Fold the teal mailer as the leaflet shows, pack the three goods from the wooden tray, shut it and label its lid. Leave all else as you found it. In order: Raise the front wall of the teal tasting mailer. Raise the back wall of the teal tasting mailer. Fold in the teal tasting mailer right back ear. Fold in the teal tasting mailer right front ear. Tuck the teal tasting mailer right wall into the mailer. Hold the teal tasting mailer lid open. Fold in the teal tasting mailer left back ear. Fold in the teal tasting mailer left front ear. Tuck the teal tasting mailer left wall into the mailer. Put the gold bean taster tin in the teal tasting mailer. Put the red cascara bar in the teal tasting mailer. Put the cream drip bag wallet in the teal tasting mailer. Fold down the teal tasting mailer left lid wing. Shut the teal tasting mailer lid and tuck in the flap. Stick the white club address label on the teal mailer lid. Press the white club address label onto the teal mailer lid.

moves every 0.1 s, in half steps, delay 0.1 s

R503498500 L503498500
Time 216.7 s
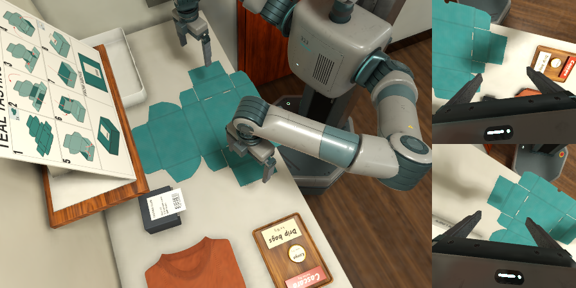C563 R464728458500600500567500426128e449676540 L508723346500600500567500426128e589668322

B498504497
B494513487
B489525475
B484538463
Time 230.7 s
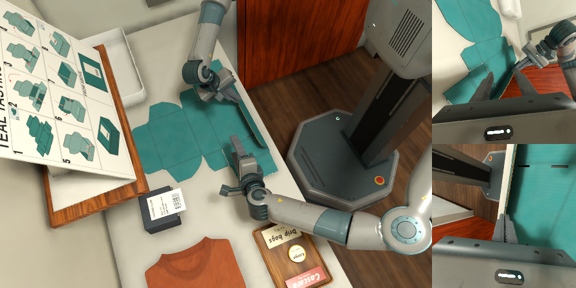C563 R502756428545587519419549467002e498678492 L497743371473540588495408540060e592689290

R558434525473502548500 L525476463537474461500e543514482
R564432527469502550500 L523478467533478465500e536510484
R570426532464502551500 L517484478524484476500
R577420536458504551500
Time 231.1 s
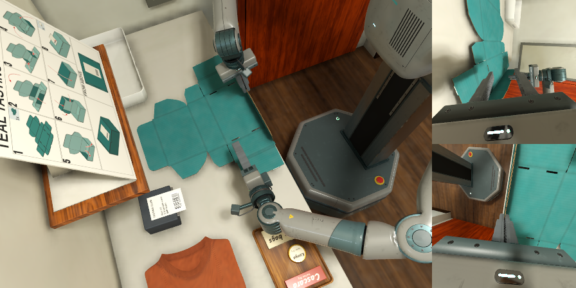C563 R510746432518598505409519463002e499670511 L501739365468527591471406518060e600692287

R579414537456504544500
R570414535462502522500 L503498500501500498500
R559422530472500499500e540466594
R543434524479498487500
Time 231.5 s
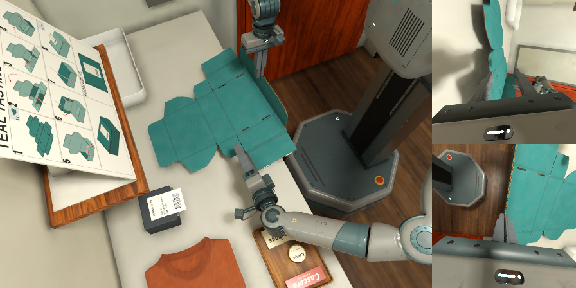C563 R521733438496598483407490464002e505665530 L502738365467525591467407514060e602693286

R530450518485498484500 L500500500
R519470512
hold
hold
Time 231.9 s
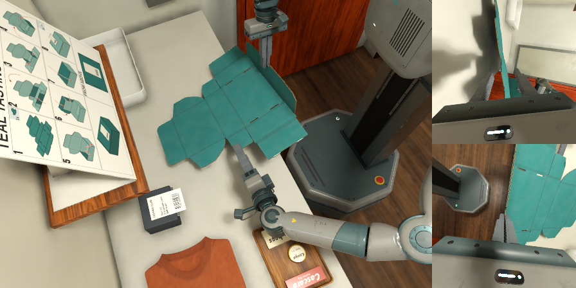C563 R526726441504597475407494464002e510661541 L501739365467525591467407514060e602693286

R503496500498500499500
hold
hold
hold
hold
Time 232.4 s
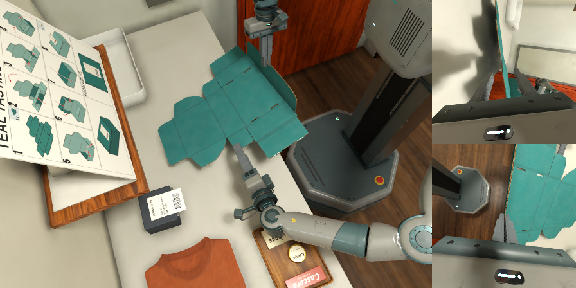C563 R526726441504597474407495464002e511660542 L501739365467525591467407514060e602693286

R502500501
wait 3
L488510540505516497500
L475524580512532495500
L465534613517544493500
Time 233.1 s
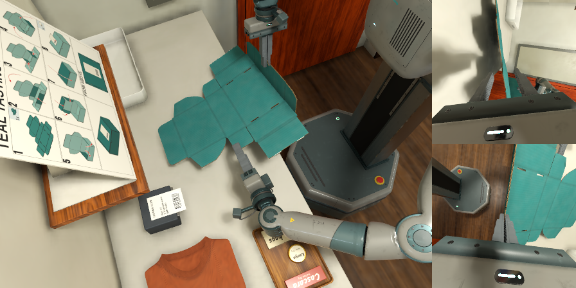C563 R526726441504597474407495464002e511660542 L501739367470524592467407514060e601693287

L464536620518546492500
L473530615514536493500
R504498501 L487520606
L497512580
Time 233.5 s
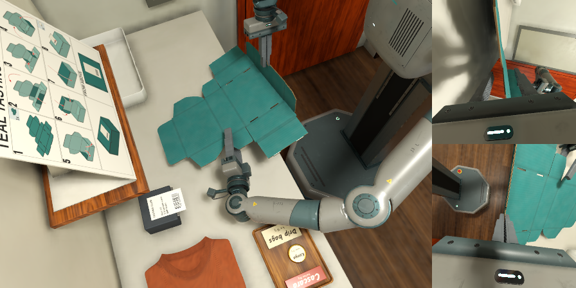C563 R525726441504597474407495464002e511660542 L495745383492516598466407513060e579701307

L502506552
hold
L501500511500500500460
L500498503500500500460
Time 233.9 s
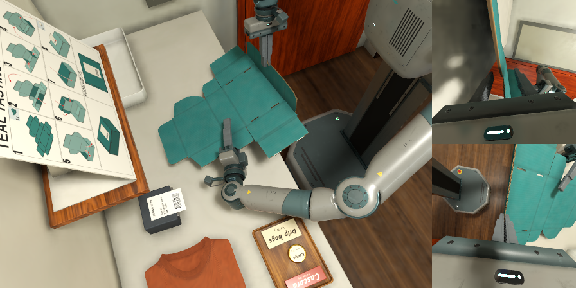C563 R526726441504597474407495464002e511660542 L494747394496515599466407513060e575703313

L502498501500500500460
hold
hold
L504498498500500500460
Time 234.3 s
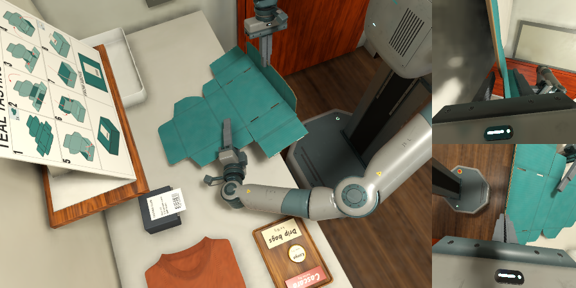C563 R526726441504597474407495464002e511660542 L494747394496515599466407513037e575703314

L504498498500500500478
hold
hold
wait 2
Re503530500
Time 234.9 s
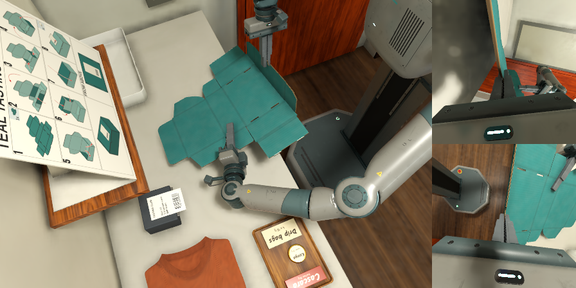C563 R526726441504597474407495464002e511660542 L494747394496515599466407513002e575703314

Re504548498
Re507566498
Re507564495
Re508566494
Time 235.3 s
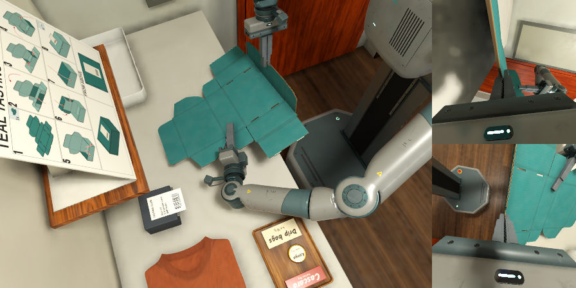C563 R526726441504597474407495464002e512666542 L494747394496515599466407513003e575703314

Re509570489
Re511572488
Re512574486
Re512572484
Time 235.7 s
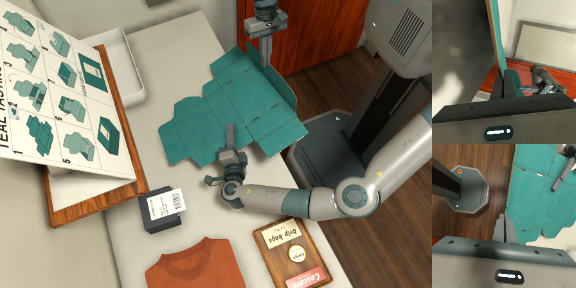C563 R526726441504597474407495464002e513677541 L494747394496515599466407513003e575703313

Re514576478
Re514576475
Re515572474
hold
